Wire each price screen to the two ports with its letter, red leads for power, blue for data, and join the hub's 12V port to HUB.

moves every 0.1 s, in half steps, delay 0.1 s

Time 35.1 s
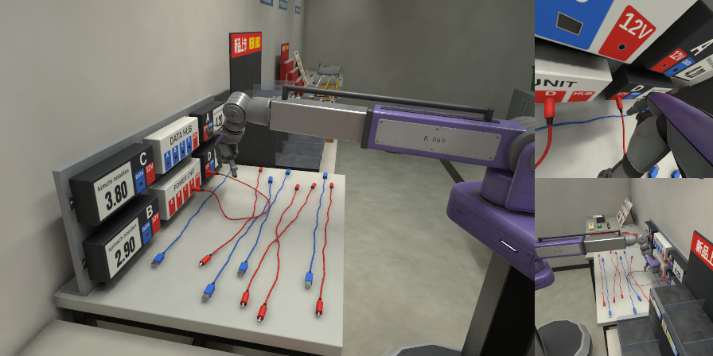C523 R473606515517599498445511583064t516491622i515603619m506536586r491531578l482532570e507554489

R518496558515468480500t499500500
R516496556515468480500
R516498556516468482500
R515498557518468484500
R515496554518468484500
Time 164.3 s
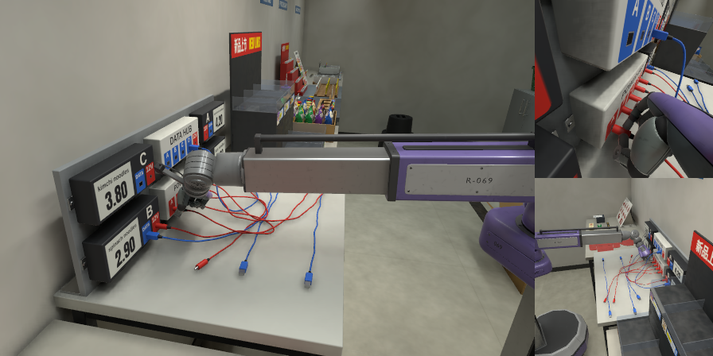C523 R446617460457590505513500599000t517537604i519557603m507533570r492529564l483531557e492572426

R486500501
R486500501
R483502501i506477480
R481502502
R481502502
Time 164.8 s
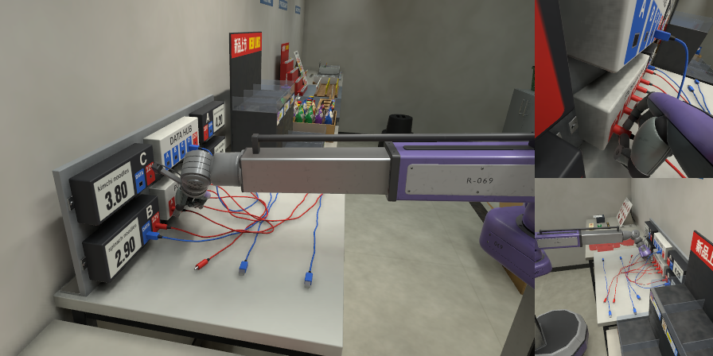C523 R445617460457590506513500599000t516538604i519557603m507533570r492529564l483531557e491572426

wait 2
R480502503
hold
R478504502
R481504502
R491502502
R503500500t506520485i505481485
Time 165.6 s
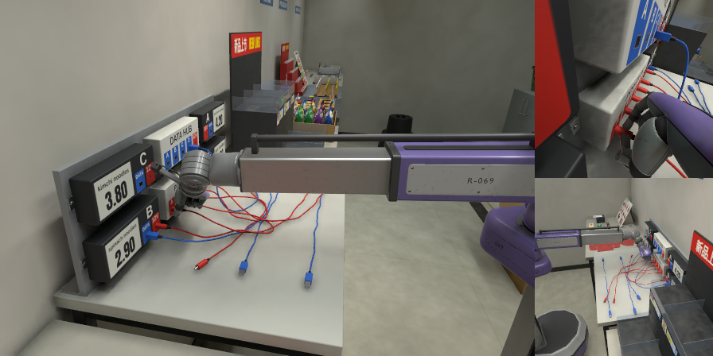C523 R445617460457590506513500599000t514538604i519557603m507533570r492529564l483531557e491572426

R509500498t502508496i502493496
R510498500t499500500i500501500r500499500l500500499
R509498498t499499500r500500499l500500499
Ri499501500r500501500l500500501
R506498501t499499499r500501500l500500501
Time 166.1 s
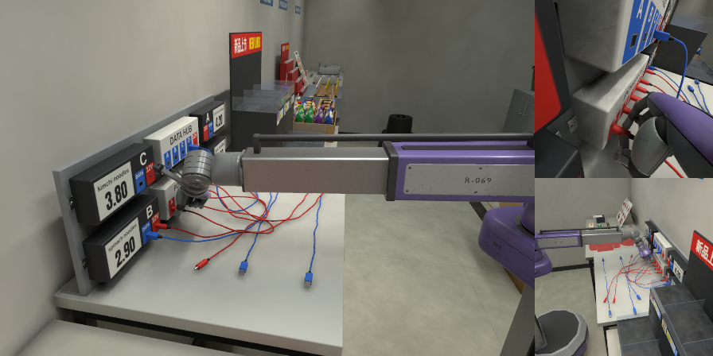C523 R446617460457590505512500599000t515536605i519559604m507533570r492529564l483531556e492572426

R507492499t499499499i500501500
R529474495498492501500t499495500i499505501m500500502r500500501l500500502
R553456489498484501500t500490499i498509501m500501508r499500503l500500506
R555454489497474500500t501489501i498510501m500501511r499499507l500500505
R538464490496466501500t501490501i498511501m499503512r499501509l500501509
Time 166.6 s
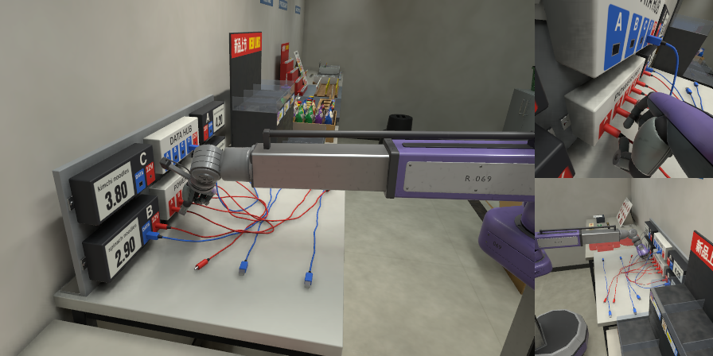C523 R453612459457590501505501600005t514529604i518566605m507533574r492529567l482530560e503566427

R527476489496462501500t501491502i499510500l500501504
R526480484496462501500t500490503i498511503m499502506r500502506
R529482475496462501500t499489507i498510507m500501503l500501502
R532486467496462501500t500488512i499511513m500501503r500501503l500501506
R533492461494462499500t500490513i500511514
